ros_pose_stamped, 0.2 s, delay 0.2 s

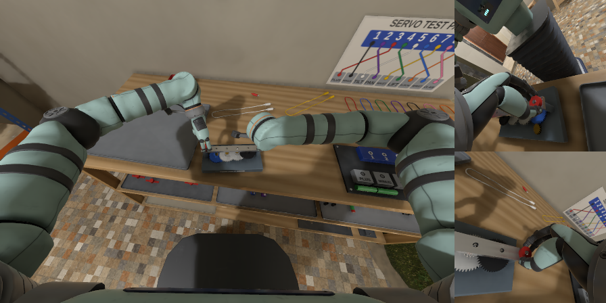R 477 -116 98, -1 2 -100, 89 -45 -2, 19, tips 12 24 104, 21 55 105, 5 55 105. L 469 92 99, -1 -1 -100, 86 51 -1, 19, tips 12 -23 105, 21 -53 106, 5 -54 105. Base. Head 1 48. Camera 142 1 549, 56 1 -83, 1 -100 0
right_pose: {position: {x: 0.4767, y: -0.1160, z: 0.0981}, orientation: {x: -0.852, y: -0.524, z: -0.003, w: 0.012}}
right_gripper: {position: 0.0188}
right_thumb: {thumb_x: 0.0121, thumb_y: 0.0237, thumb_z: 0.1041}
right_index: {index_x: 0.0208, index_y: 0.0548, index_z: 0.1053}
right_middle: {middle_x: 0.0051, middle_y: 0.0554, middle_z: 0.1050}
left_pose: {position: {x: 0.4686, y: 0.0916, z: 0.0988}, orientation: {x: -0.493, y: -0.870, z: 0.006, w: 0.001}}
left_gripper: {position: 0.0185}
left_thumb: {thumb_x: 0.0121, thumb_y: -0.0226, thumb_z: 0.1048}
left_index: {index_x: 0.0207, index_y: -0.0534, index_z: 0.1059}
left_middle: {middle_x: 0.0048, middle_y: -0.0541, middle_z: 0.1048}
base: {forward: 0.0000, left: 0.0000, turn_left: 0.000}
head: {pan: 0.013, tilt: 0.837}

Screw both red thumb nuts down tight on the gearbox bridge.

right_pose: {position: {x: 0.4771, y: -0.1164, z: 0.1017}, orientation: {x: -0.874, y: -0.486, z: -0.001, w: 0.000}}
right_gripper: {position: 0.0228}
right_thumb: {thumb_x: 0.0117, thumb_y: 0.0213, thumb_z: 0.1045}
right_index: {index_x: 0.0213, index_y: 0.0568, index_z: 0.1052}
right_middle: {middle_x: 0.0051, middle_y: 0.0574, middle_z: 0.1051}
left_pose: {position: {x: 0.4686, y: 0.0917, z: 0.1015}, orientation: {x: -0.527, y: -0.850, z: 0.001, w: 0.003}}
left_gripper: {position: 0.0222}
left_thumb: {thumb_x: 0.0114, thumb_y: -0.0215, thumb_z: 0.1048}
left_index: {index_x: 0.0211, index_y: -0.0562, index_z: 0.1058}
left_middle: {middle_x: 0.0048, middle_y: -0.0568, middle_z: 0.1048}
base: {forward: -0.0001, left: -0.0001, turn_left: 0.000}
